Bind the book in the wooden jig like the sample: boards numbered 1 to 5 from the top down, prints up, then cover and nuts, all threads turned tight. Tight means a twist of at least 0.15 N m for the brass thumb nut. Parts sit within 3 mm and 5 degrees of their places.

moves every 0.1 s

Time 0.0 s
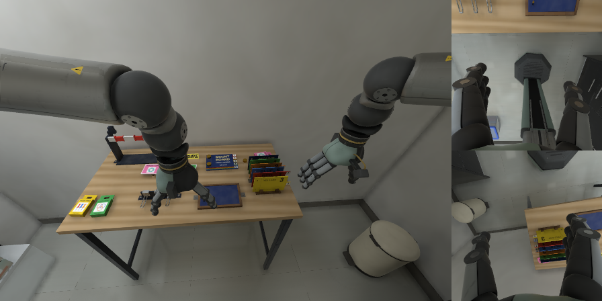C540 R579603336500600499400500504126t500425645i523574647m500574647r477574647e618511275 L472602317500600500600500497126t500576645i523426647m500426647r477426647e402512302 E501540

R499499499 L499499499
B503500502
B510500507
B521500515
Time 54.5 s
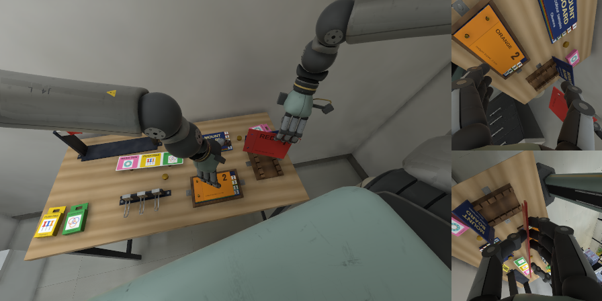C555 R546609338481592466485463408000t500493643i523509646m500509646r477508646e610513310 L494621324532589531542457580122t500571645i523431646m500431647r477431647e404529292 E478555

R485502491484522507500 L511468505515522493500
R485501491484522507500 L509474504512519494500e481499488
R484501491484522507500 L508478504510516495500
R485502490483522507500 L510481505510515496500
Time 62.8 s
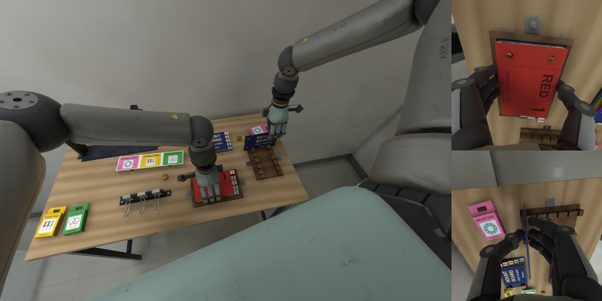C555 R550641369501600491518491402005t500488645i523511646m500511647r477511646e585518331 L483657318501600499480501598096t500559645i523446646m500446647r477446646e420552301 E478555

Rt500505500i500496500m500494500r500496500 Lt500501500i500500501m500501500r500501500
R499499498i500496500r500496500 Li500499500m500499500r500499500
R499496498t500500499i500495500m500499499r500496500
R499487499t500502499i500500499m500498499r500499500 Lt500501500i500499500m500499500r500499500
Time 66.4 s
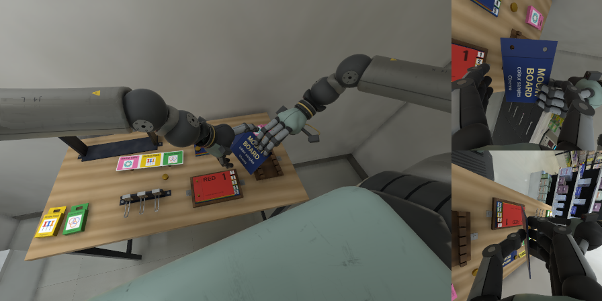C555 R530612330430558458451418471000t500491645i523508646m500507647r477507646e628549300 L509611333559573535563432537122t500571645i523431647m500431647r477431646e397539291 E478555

hold
L501502501499500500500t500495500i500504500m500504500r500504500
L504506506498500501500t500494500i500505500m500505500r500506500
L507510508498500501500i500505500m500505500e513502508
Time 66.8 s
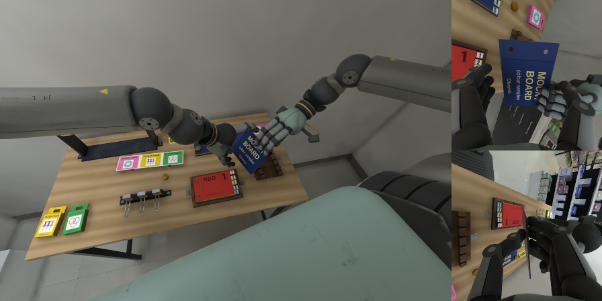C555 R530612330430558458451418470000t500491645i523508646m500507647r477507646e628549300 L511613335558574534563433539113t500566645i523435647m500435647r477436647e399540292 E478555

L508511507498499501500t500497500i500505500m500505500r500505500
L507509505t500498500i500505500m500505500r500505500
L504506502t500498500i500505500m500505500r500505500
L502503500t500497500i500505500m500505500r500505500
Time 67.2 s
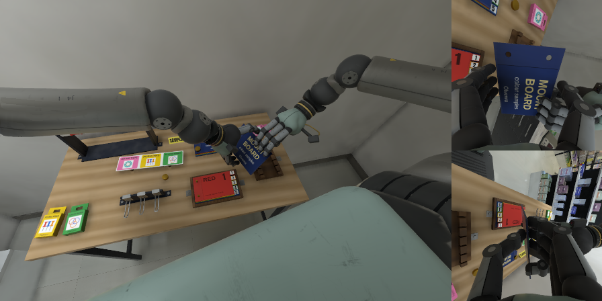C555 R530612330430557458451418471000t500491645i523508646m500507647r477507646e628549300 L514617337557575533563434540105t500563645i523441647m500441647r477441646e403542294 E478555

Lt500497500i500505500m500505500r500505500
Lt500496500i500505500m500505500r500506500
Lt500496500i500505500m500505500r500501500
Lt500496499i500505500m500500501
Lt500499500i500501500m500501500r500503500
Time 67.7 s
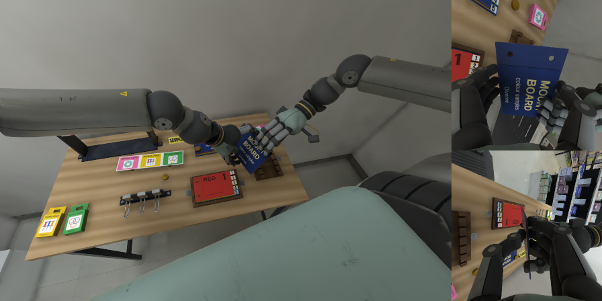C555 R530612330430558458451418470000t500491645i523508646m500507647r477507646e628549300 L514618337557575533563434540098t500560645i523445646m500444646r477444646e404542295 E478555

Lt500496501i500503501m500504501r500505501
Lt500492502i500505501m500507501r500507501
hold
Rt500506497i500496498m500496498r500497499 Lt500490501i500506500m500507500r500508500
R500499498t500501500i500499500m500499500r500500501 Li500506500
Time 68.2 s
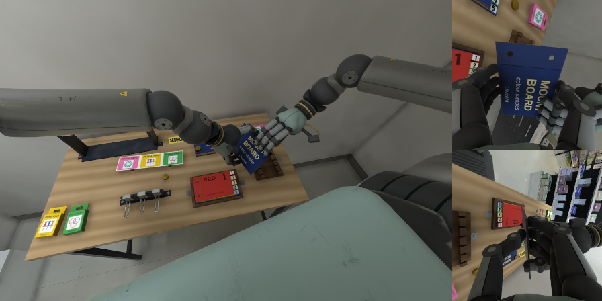C555 R530612330430558458451418471000t500491645i523508646m500507647r477507646e628549300 L514618337557575533563434540096t500559645i523446647m500446647r477445646e404542295 E478555

R504496501t500499500i500501500m500501500r500501500 Lm500506500
R510490505 Lr500507501
R515488506503496499500t500499499i500501499m500501499r500501499 L494503496
R516491505508491497500i500502500m500501500 L487508491499498501500
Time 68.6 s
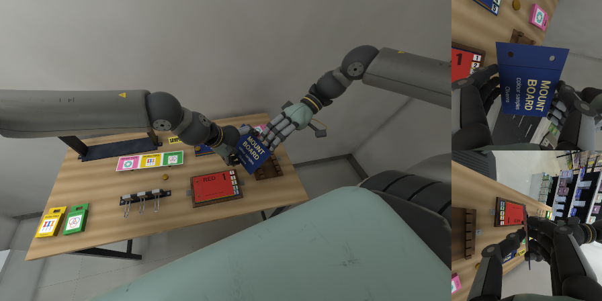C555 R536609332432560457451420466001t500490645i523509646m500509647r477509646e628548299 L512619336557575533563434541096t500560645i523447646m500446647r477446647e403542294 E478555

R514495502512486494500t500495500i500505500m500505500r500505500 L483511488496493502500
R513497499515483493500t500492500i500508500m500509500r500509500 L484512488492487503500
R514498498516480493500t500489500i500510500m500511499r500511500 L486513488488482505500
R515499498517480492500t500488500i500512500m500511499r500512500 L487514488486479506500
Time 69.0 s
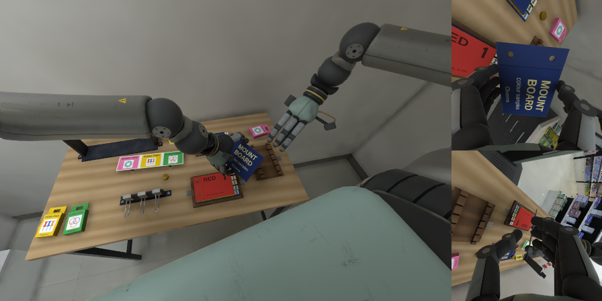C555 R543608332451575457457436437018t500482645i523518646m500518647r477518646e625540304 L506625331545583533556445562096t500560645i523447646m500446647r477446647e404543294 E478555

R516500499517480492500t500488500i500512500m500511499r500512500 L487516488485477507500
R515500498517480492500t500488500i500512500m500512500r500512500e491472503 L486516488485476507500e523494509
R515499498517479492500t500487500i500512500m500512500r500512500e491466499 L485516488485476507500
R514498497517480492500t500487500i500512500m500512500r500512500e492467495 L484516488485477507500
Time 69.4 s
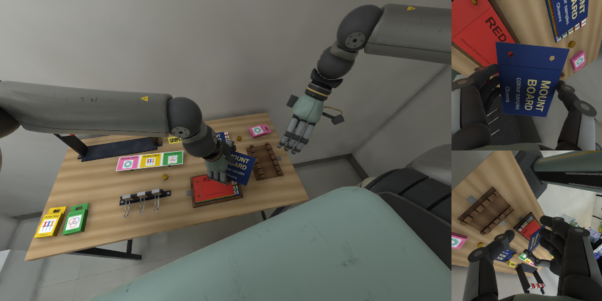C555 R550608332473590466474459412046t500468645i523532646m500531646r477532646e622529304 L499632326525593525533467589096t500560645i523447646m500446647r477446647e412540298 E478555

R515499497517480492500i500507500r500508500e493469492 L484516488485476507500
R515499497517480492500i500504500e495470489 L485516489485476507500
R515499497517480493500e494470486 L487516489486478507500
R515500497517480493500e495472484 L487515490487480507500
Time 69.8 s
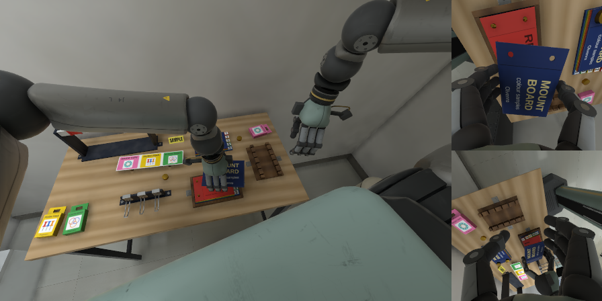C555 R557609332491599485500485401059t500461645i523538646m500538646r477538646e619516299 L492640322509599510502490599096t500560645i523447646m500446647r477446647e419543300 E478555

R514500497515482493500e498483486 L488514491488482506500e515499505
R510499497512486494500 L489515492490484505500e513498503
R507499498508491496500 L492518494493488503500e508507502
L496520496496493502500
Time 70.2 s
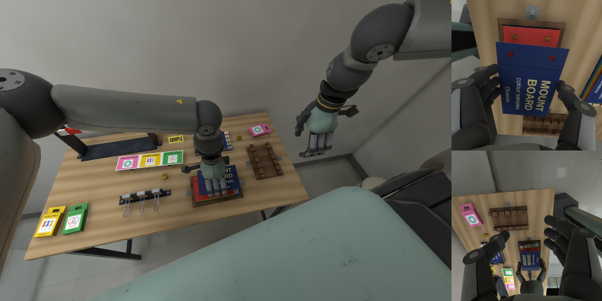C555 R562608332500600500518500402059t500461645i523538646m500538646r477538646e620511294 L488647319501600497481503598096t500560645i523447646m500446647r477446647e424544302 E478555

L497516499
R499499499 L499507499
hold
hold
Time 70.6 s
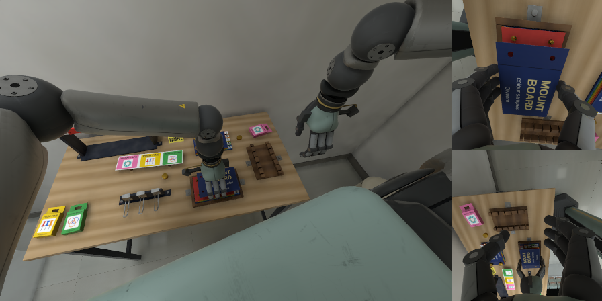C555 R562608332500600500518500402059t500461645i523538646m500538646r477538646e620511293 L488650319501600497480504598096t500560645i523447646m500446647r477446647e425547302 E478555

hold
L499499499
hold
R498499499 L498499500
hold
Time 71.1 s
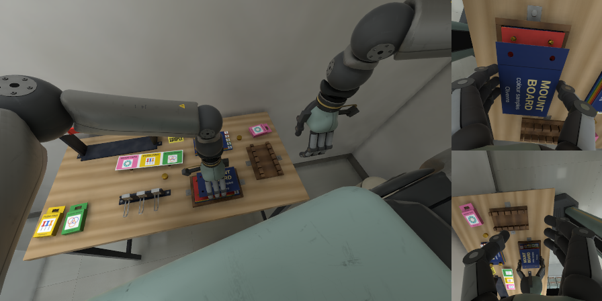C555 R561608332500600500518500402059t500461645i523538646m500538646r477538646e620511293 L487650319501600497480503598096t500560645i523447646m500446647r477446647e425547302 E478555

hold
hold
L494501497500500499500
L489503496
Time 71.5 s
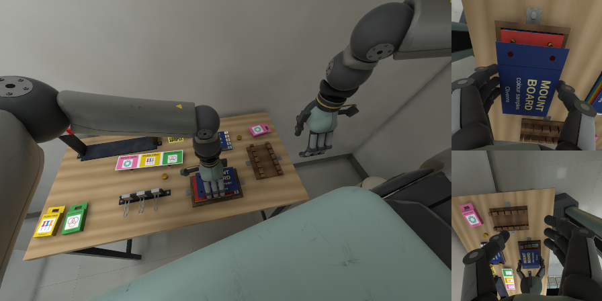C555 R561608332500600500518500402059t500461645i523538646m500538646r477538646e619511294 L485650319501600497480504598096t500560645i523447646m500446647r477446647e423547302 E478555

L488504496500500498500
L491505496
L495507497
L499508498501500500500
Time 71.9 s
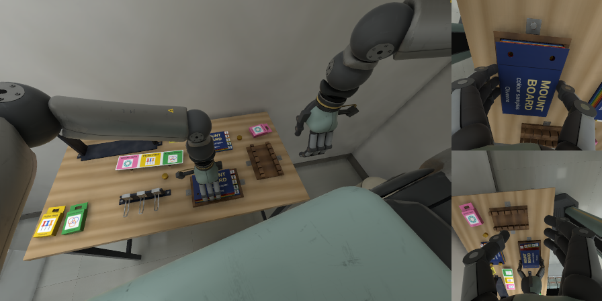C555 R561608332500600500518500402059t500461645i523538646m500538646r477538646e620511294 L483653318503600497480504598096t500560645i523447646m500446647r477446647e419548301 E478555

L500507499
L500506499r500505500
L499503499
hold
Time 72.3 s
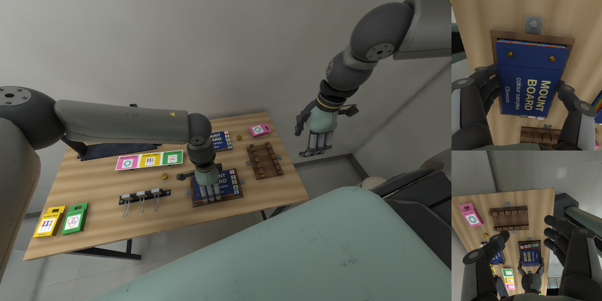C555 R561608332500600500518500402059t500461645i523538646m500538646r477538646e620511294 L483656318503600497480503598096t500560645i523447646m500446647r477446646e420550301 E478555

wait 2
Lt500495500i500502500m500502500r500503500
Lt500501500i500500501m500500501r500500501
Li500499500m500499500r500499500
hold
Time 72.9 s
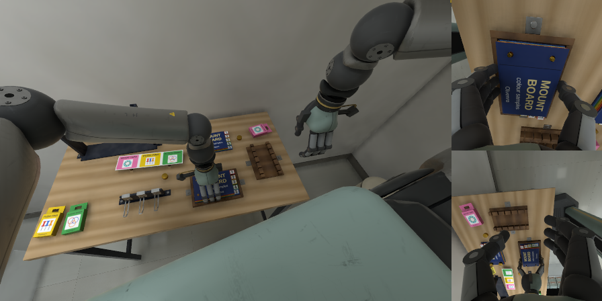C555 R561608332500600500518500402059t500461645i523538646m500538646r477538646e620511294 L483656318503600497480503598099t500561645i523445647m500445647r477445647e419550301 E478555

Lt500500501i500499500m500499500r500499500
Lt500501500
Lt500505500i500495500m500495500r500495500
Lt500506500i500491500m500492500r500492500
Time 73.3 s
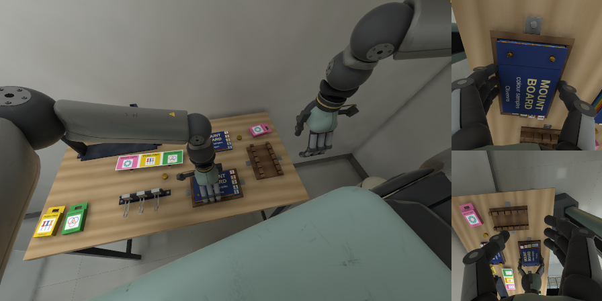C555 R561608332500600500518500402059t500461645i523538646m500538646r477538646e620511294 L483656318503600497480503598104t500564645i523442647m500442647r477442647e419550301 E478555

Lt500504500
Lt500501500
Lt500499500
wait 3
L500498499
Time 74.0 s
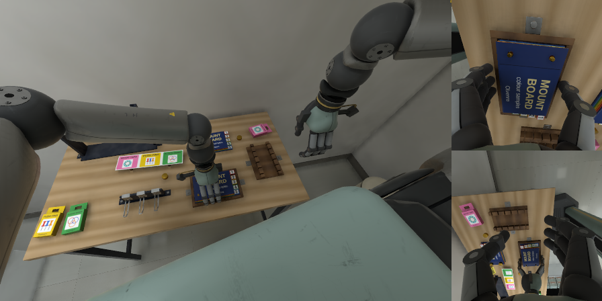C555 R561608332500600500518500402059t500461645i523538646m500538646r477538646e620511294 L483655318503600497480503598111t500566645i523436647m500437647r477436647e419550301 E478555

L500497499
L499490499
L499479499
L499478498
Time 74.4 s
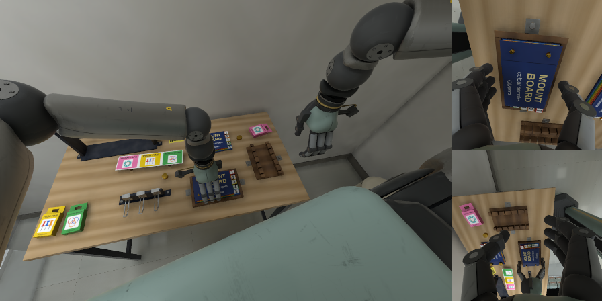C555 R561608332500600500518500402059t500461645i523538646m500538646r477538646e620511294 L483650318503600497480503598112t500566645i523436647m500437647r477436647e419547301 E478555

L499488498
hold
L500500499
hold
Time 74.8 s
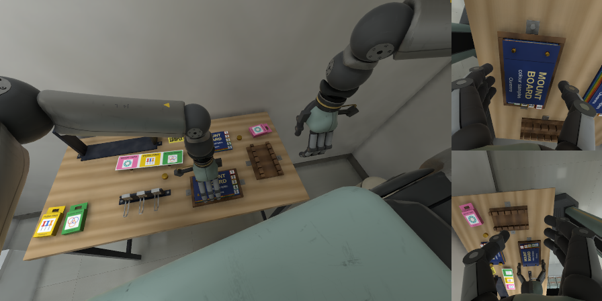C555 R561608332500600500518500402059t500461645i523538646m500538646r477538646e620511294 L483648318503600497480503598112t500566645i523436647m500437647r477436647e418546300 E478555

hold
hold
L500499498
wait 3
L500495499500498500500t500496500i500503500m500503500r500503500
L499490499500495500500t500492500i500507500m500506500r500507500
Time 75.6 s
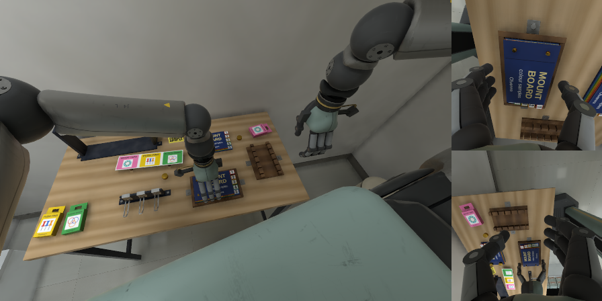C555 R561608332500600500518500402059t500461645i523538646m500538646r477538646e620511294 L483647318503600497479503598110t500565645i523437647m500437647r477437647e418545300 E478555

L495486499500491500500t500490500i500510500m500509500r500510500
L491485500500487500500t500490500i500511500m500510500r500511500
L483487503500484500500i500511500m500511500r500511500e486488494
L475491506500481500500t500494500i500511500m500511500r500511500e484483492
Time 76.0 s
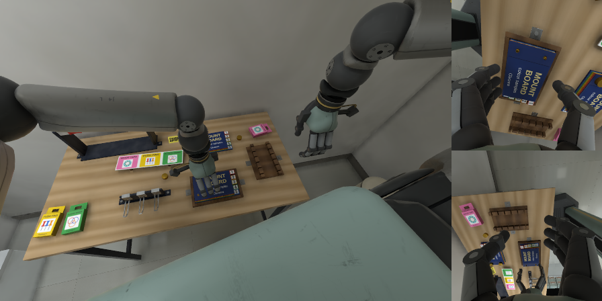C555 R561607332500600500518500402059t500461645i523538646m500538646r477538646e620511294 L479641319503600498461503592088t500555645i523449647m500449647r477450647e414542299 E478555

L471496507500480500500t500494500i500511500m500511500r500511500e480490491
L468499508500479500500t500493500i500511500m500511500r500511500e476498490
L468500508500480500500t500492500i500512500m500512500r500512500
L467499508500480500500t500491500i500512500m500512500r500512500
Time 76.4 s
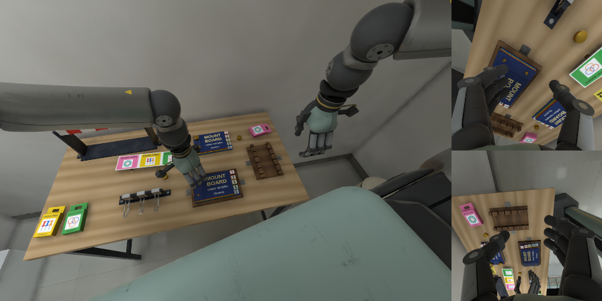C555 R561608332500600500518500402059t500461645i523538646m500538646r477538646e620511294 L466641323504600499435503576069t500548645i523462647m500462647r477463647e404540294 E478555

R500499498 L468499507500480500500t500490500i500512500m500512500r500511500
L468500507500480500500t500491500i500505500m500505500r500505500
L468500507500480500500t500490500i500504500m500505500r500504500
L468499507500480500500t500489500
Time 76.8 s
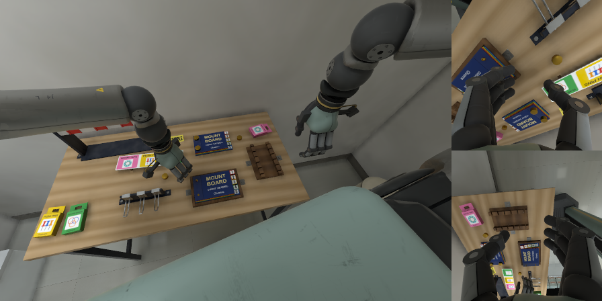C555 R562608332500600500518500402059t500461645i523538646m500538646r477538646e620511293 L452641327504600500415504552049t500538645i523472647m500472647r477472647e394541289 E478555

L469500507500480501500t500499500
L471501507500481501500t500496499i500504499m500503499r500503499
L476505506500482501500t500497500i500501500m500500499r500501500
L481509504500484501500t500494500e496504497
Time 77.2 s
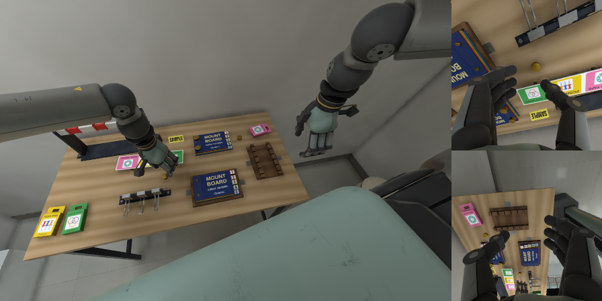C555 R562608332500600500518500402059t500461645i523538646m500538646r477538646e620511293 L440642330503600501403503525040t500533645i523475646m500475646r477475646e388543285 E478555

L489513502500487502500t500499499m500499500e500506501
L496514500500491502500t500496499i500502500m500502500r500502500
L499512499499494502500t500498500i500499500m500500501r500499500
L500509499499496501500i500499500r500499500
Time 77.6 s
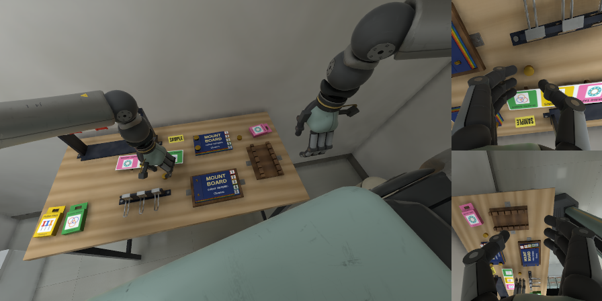C555 R562608332500600500518500402059t500461645i523538646m500538646r477538646e620511293 L437648331500600500400500509036t500529645i523475647m500475646r477475647e389546286 E478555

hold
L500501498501499500500
hold
L499499499500500500500
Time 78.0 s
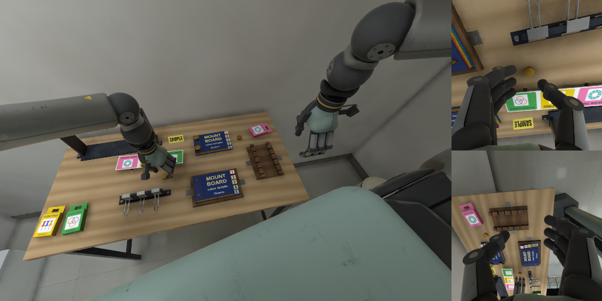C555 R562608332500600500518500402059t500461645i523538646m500538646r477538646e620511293 L437649331500600500400500507036t500528645i523474647m500474647r477474647e389547286 E478555

L499499499
L499500499t500498500i500502500m500502500r500502500
L497507498500500499500i500501500r500501500
L495515498t500495499i500503499m500503499r500503499
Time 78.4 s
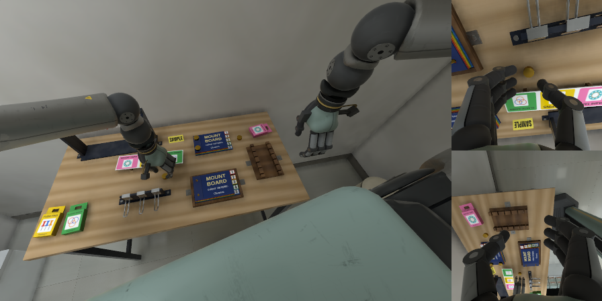C555 R562608332500600500518500402059t500461645i523538646m500538646r477538646e620511293 L436651331501600500400501507034t500527645i523475647m500475647r477475647e389548286 E478555

L496520498500500499500t500499500i500501500m500501500r500501500
L499520499t500497500i500502500m500502500r500502500
L500515499t500500501i500501500m500500501r500501500
L500510498m500499500
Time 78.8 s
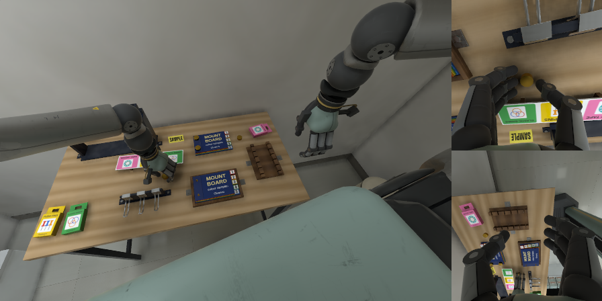C555 R562608332500600500518500402059t500461645i523538646m500538646r477538646e620511293 L436659331501600499400501507030t500525645i523477646m500477647r477477646e389553286 E478555

L500505499t500501500m500499500
hold
hold
hold
Lt500499500i500501500m500503499r500501500
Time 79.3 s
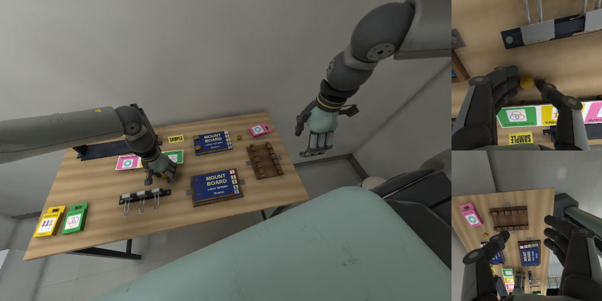C555 R562608332500600500518500402059t500461645i523538646m500538646r477538646e620511294 L435660331501600499400501507031t500525645i523477646m500476647r477477646e389554287 E478555

L499499499t500496500i500504500m500506499r500504500
Lm500505500
Lt500495500i500504500m500504500r500504500
L500499498t500496500i500504500m500504500r500504500
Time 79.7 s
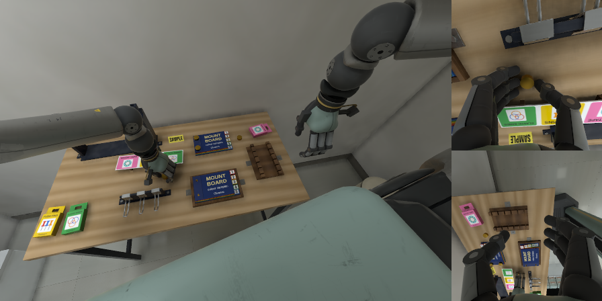C555 R562608332500600500518500402059t500461645i523538646m500538646r477538646e620511293 L435660331501600499400501507023t500522645i523480646m500481647r477480646e389554286 E478555

L500498498t500499500i500499500m500501500r500499500
L500495499t500497499i500500499m500502499r500500499
L500491499t500493497i500502499m500504498r500502499
L499483499500496500500
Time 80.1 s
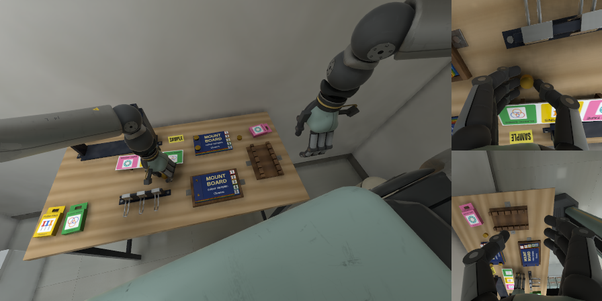C555 R562608332500600500518500402059t500461645i523538646m500538646r477538646e620511293 L436658331501600499400501507022t500520645i523482646m500481647r477482646e389553286 E478555

L500473499500489500500t500493498i500503500m500506499r500503500e497485498
L506464497500480500500e500480499
L514461495500472500500t500495499m500508498e504473501
L529472492500461500500t500495499i500502500m500509497r500502500e512484508
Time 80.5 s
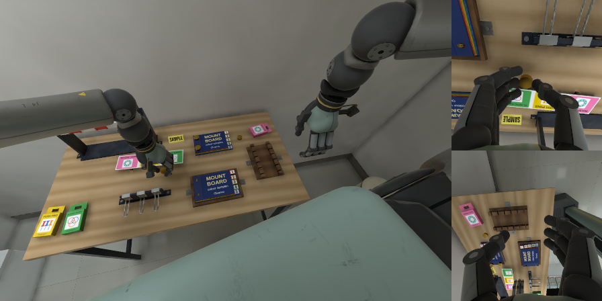C555 R562607332500600500518500402059t500461645i523538646m500538646r477538646e620511293 L439644330502600500402502478021t500518644i523484646m500480647r477484646e389544285 E478555

L542486490500453500500m500510497e520502515
L547496489499449500500e524510518
L546499490499448500500t500494498i500501500r500501500e529510519
L541502490499451500500e532497518
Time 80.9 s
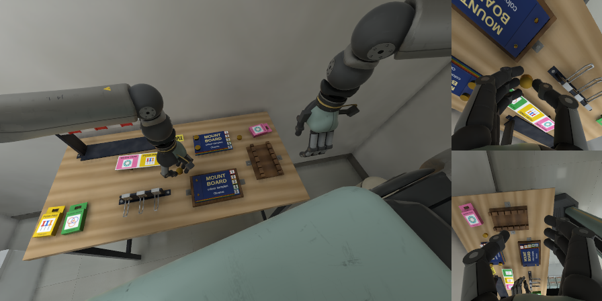C555 R562607332500600500518500402059t500461645i523538646m500538646r477538646e620511293 L458640326500600500443500418020t500518644i523486645m500480647r477486645e399545292 E478555

L533505491499456500500e532485515
L518509494500467500500e522488509
L506512497500478500500e509500504
L500508499500489500500
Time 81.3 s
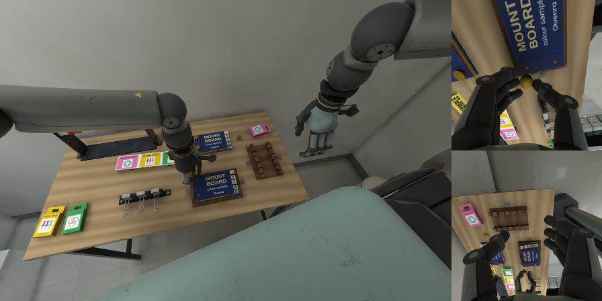C555 R561607332500600500518500402059t500461645i523538646m500538646r477538646e619511293 L467644324500600500490500401020t500518644i523486645m500480647r477486645e408542297 E478555

hold
hold
hold
Re500497504 L506504496501500499500
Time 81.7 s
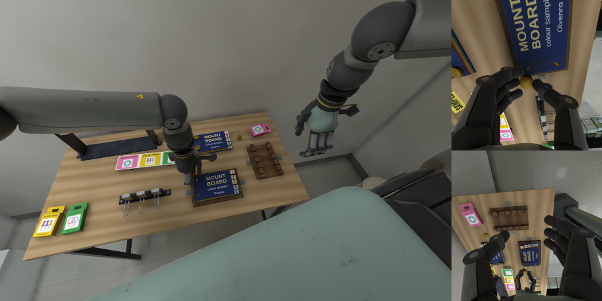C555 R561607332500600500518500402059t500461645i523538646m500538646r477538646e620511293 L467645324499600499493499400020t500518644i523486645m500480647r477486645e409542297 E478555

L510509495
L507510496
L502508498
L499505499
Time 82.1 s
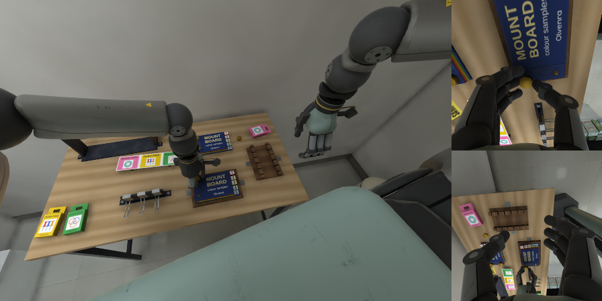C555 R561609332500600500518500402059t500461645i523538646m500538646r477538646e620512294 L470651323500600500493500400020t500518644i523486645m500480647r477486645e410546298 E478555

L499504499
L499504499
L500504498
L500502498
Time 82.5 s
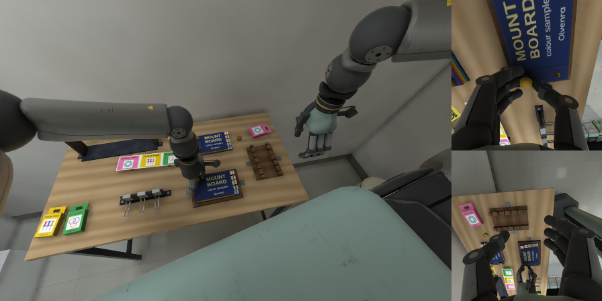C555 R561609332500600500518500402059t500461645i523538646m500538646r477538646e620511294 L470653323500600500493500400020t500518644i523486645m500481647r477486645e411548298 E478555

hold
hold
L500500499500515500500t500492498i500501500m500511497r500501500
L500500499500531500500i500502499r500502499
L500500499500544500500e508487502
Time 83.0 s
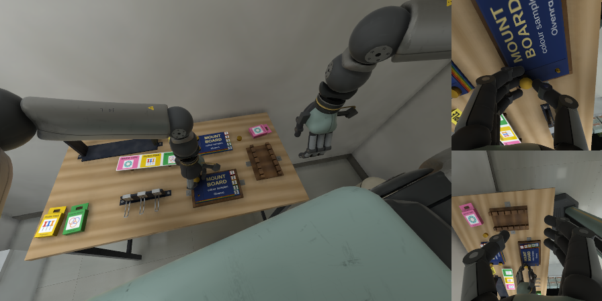C555 R561609332500600500518500402059t500461645i523538646m500538646r477538646e620512294 L470653323500600500471500404020t500518645i523487645m500481647r477487645e411547298 E478555

L500500499500553500500t500491497
L499500500501557500500t500492497
L499500500501558500500e509484501
L499500500500558500500
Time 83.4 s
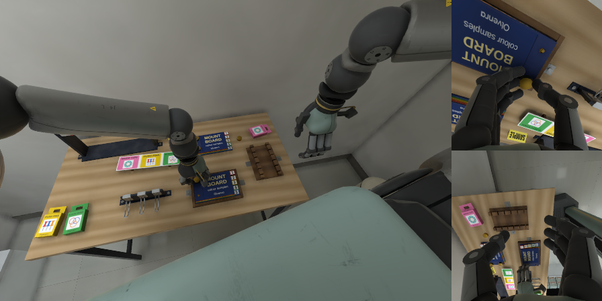C555 R561609332500600500518500402059t500461645i523538646m500538646r477538646e620512294 L470653323500600500409501458020t500518645i523488645m500481647r477488645e414540299 E478555

L500500500500559501500e515484502
L500500500500558501500
L501500500500558500500e515484501
L501500500500558500500
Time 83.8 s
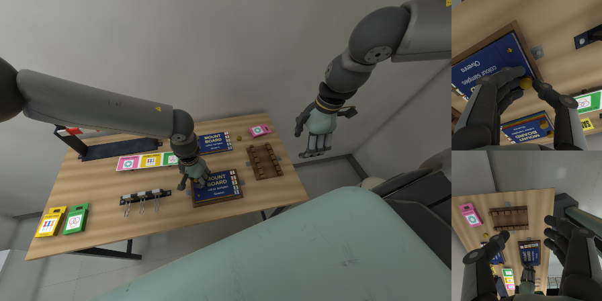C555 R561609332500600500518500402059t500461645i523538646m500538646r477538646e620512294 L470653324500600500410500543020t500519645i523488645m500481647r477488645e420532299 E478555

L501500499500559500500
L501500499500558500500e516484499
L502500498500558500500
L502500498500558500500e509495500
